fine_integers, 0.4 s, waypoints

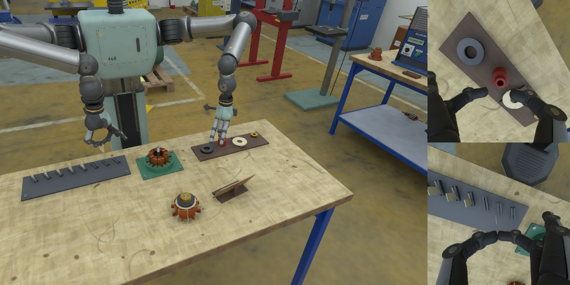R 425 -174 114, 1 -1 -100, -41 91 -1, 0, tips 0 -10 128, 23 82 144, 0 5 130, -23 87 141. L 472 333 77, 1 0 -100, -71 71 -1, 34, tips 0 27 129, 23 -103 129, 0 -25 131, -23 -103 129. Base. Camera 1402 -196 771, -73 38 -57, 43 90 5
42457,-17401,11426,-6558,30670,-173,0,0,-996,12839,2303,8198,14350,0,484,13017,-2303,8716,14088,47214,33285,7655,-11966,28952,-88,3389,0,2691,12922,2303,-10283,12877,0,-2468,13091,-2303,-10294,12871,0,0,0

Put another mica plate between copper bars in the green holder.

44903,-5372,12369,-6332,30726,-388,0,0,-745,12671,2303,7976,14470,0,-88,12712,-2303,8162,14334,47277,33414,7566,-11970,28962,-106,3362,0,2721,12872,2303,-10312,12830,0,-2456,13100,-2303,-10247,12828,10,16,2
